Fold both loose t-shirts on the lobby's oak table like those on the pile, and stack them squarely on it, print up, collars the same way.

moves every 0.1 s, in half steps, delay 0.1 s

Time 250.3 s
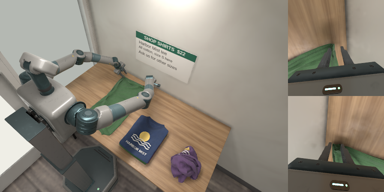C551 R530821529514592537448539424040e505731424 L459820577529592527552461576040e373719521

R493450494500498500500 L498454494500502500500
R489458489498496501500 L498462494501504502500
R481462484498492501500 L499468492499508503500
R472462476496488501500 L499470492500512504500
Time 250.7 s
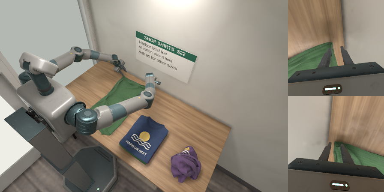C551 R530814528514592537448539424040e509727422 L458814577529592527553461576040e370714523

R462462467496482501500 L500470489498518507500
R451462461494478502500 L501470487499522509500
R442462454494474502500 L501470485499526509500
R433464448492470501500 L502472482500528511500
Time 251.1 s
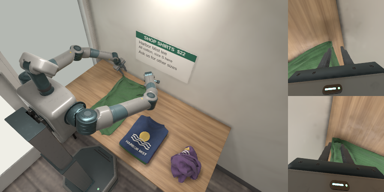C551 R523808523510593536456537418040e514723417 L459809576528593524561464570040e370711524

R427464442490468502500 L500472483500532511500
R420464436490464502500e527474470 L501472480502536512500
R413464433488460502500 L501474480503540514500
R407464428488458502503 L502474478504542516503
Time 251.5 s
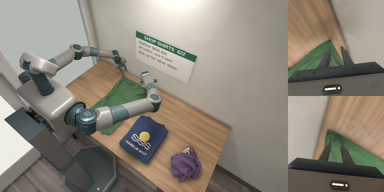C551 R512802515504594533472533410040e520720410 L459805573526595519575468558040e371709524

R403466423487456500500 L502474478504542516500
R399466420487454500500 L502474476504544516500
R397468419487454499500 L502476476506544515500
R394468416487452499500 L502476476508546514500
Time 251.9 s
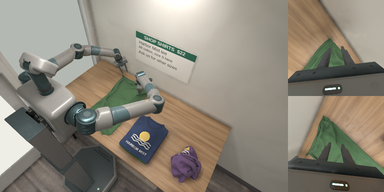C551 R499798504497596528491527404043e524715405 L460802571522596516588473540043e373707523

R391470415486452497500 L502478476508546516500
R391470415486450497500 L502478476510548515500
R389470416486450497500 L503480473510548515500
R391470415487450494500e495474521 L502480476511546513500
